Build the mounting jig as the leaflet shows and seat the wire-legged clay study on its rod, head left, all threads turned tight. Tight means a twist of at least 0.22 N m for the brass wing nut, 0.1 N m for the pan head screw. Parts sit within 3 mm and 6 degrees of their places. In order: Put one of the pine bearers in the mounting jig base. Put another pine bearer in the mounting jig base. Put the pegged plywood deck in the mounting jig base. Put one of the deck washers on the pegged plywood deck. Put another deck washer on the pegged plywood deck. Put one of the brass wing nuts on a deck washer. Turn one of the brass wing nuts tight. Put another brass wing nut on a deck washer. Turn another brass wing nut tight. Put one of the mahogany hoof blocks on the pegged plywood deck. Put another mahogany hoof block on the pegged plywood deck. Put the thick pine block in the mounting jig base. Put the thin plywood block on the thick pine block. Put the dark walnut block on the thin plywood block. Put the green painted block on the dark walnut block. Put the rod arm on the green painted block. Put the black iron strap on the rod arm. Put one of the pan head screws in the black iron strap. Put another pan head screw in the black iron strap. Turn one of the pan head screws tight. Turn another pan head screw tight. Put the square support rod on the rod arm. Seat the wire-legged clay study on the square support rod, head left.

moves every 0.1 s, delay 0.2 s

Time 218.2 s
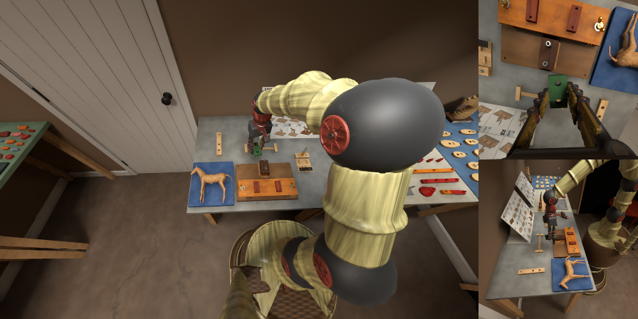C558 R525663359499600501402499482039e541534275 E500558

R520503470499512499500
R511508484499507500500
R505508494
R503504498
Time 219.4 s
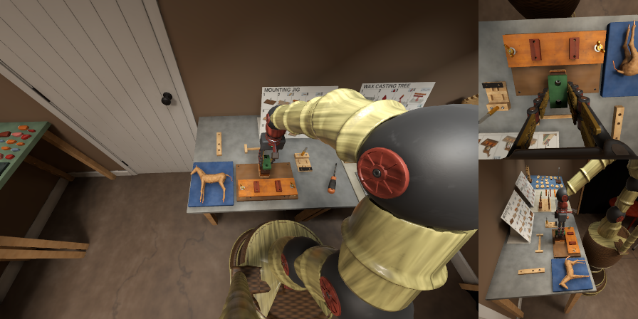C558 R532665348500600499400500496039e544532266 E500558

hold
hold
R501498499
hold
R501499499
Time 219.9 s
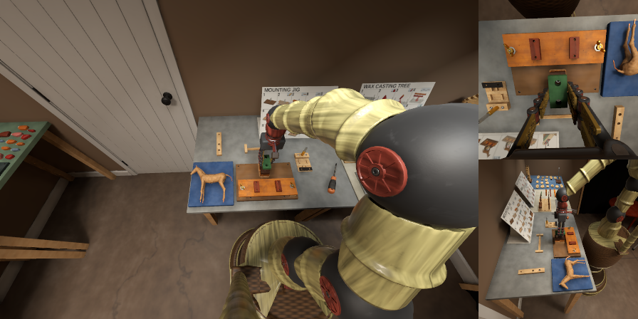C558 R532665348500600499400500496039e544532266 E500558

R500502499
R500504499
R500505499
R501504499
R501504499
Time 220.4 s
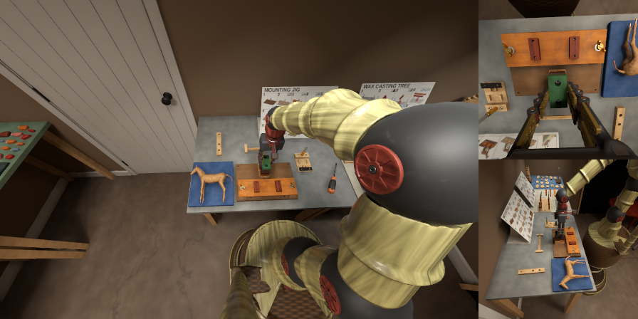C558 R532667348500600499400500496039e543532267 E500558

R501503499
hold
hold
Re499498507
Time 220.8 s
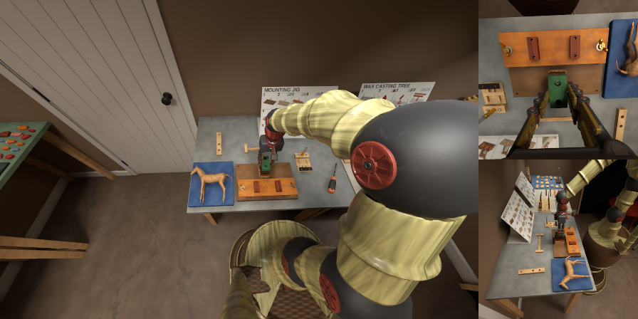C558 R532669348500600499400500496039e543533268 E500558

hold
hold
hold
R501503498
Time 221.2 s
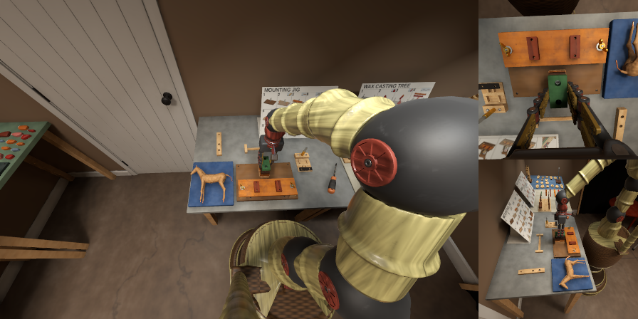C558 R532669348500600499400500496039e543532269 E500558

R501507498
R501510499
R501510499
R502509499
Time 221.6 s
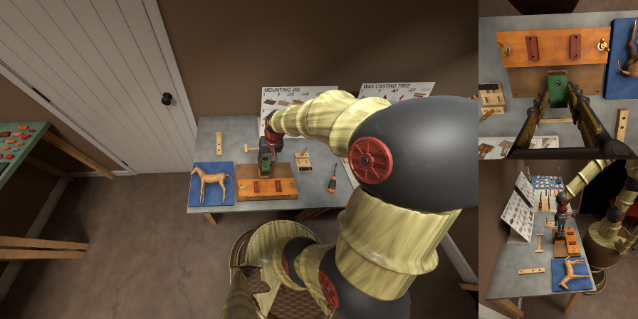C558 R532673348500600499400500496039e543533270 E500558

R501507499500500500515
R501503499
hold
hold
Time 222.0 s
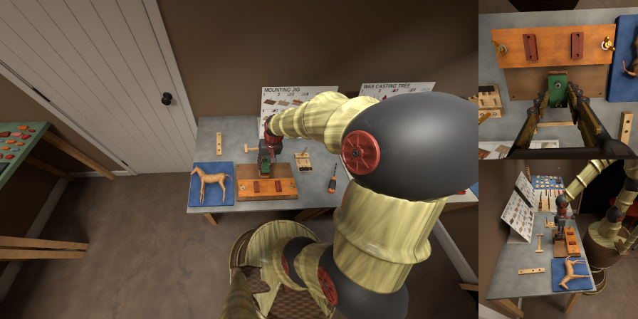C558 R532675348500600499400500496039e543534273 E500558

hold
hold
hold
hold
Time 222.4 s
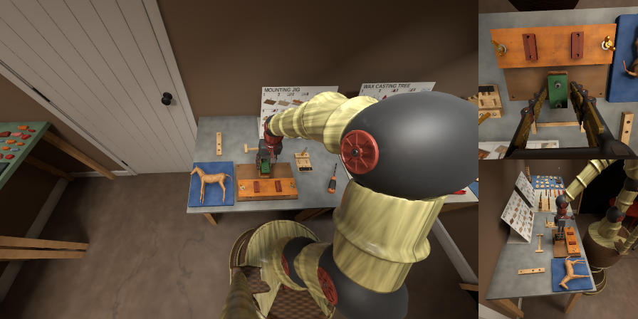C558 R532675348500600499400500496054e543534273 E500558

R501490499
R499480500500498500500
R492469505500488500500
R484466511500476500500
R476474518500465500500
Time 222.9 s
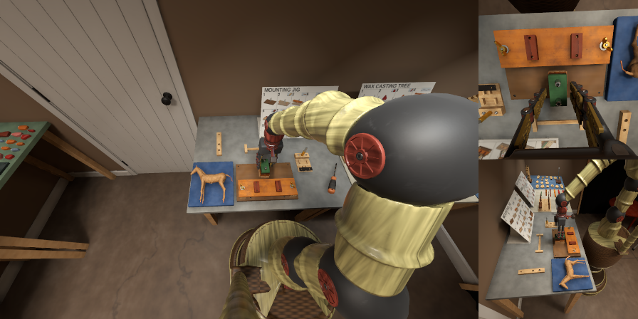C558 R531670348500600499400500494054e543532269 E500558

R472486522500458500500
R470497523500455500500
R470501523500455501492
R470505522501456501500
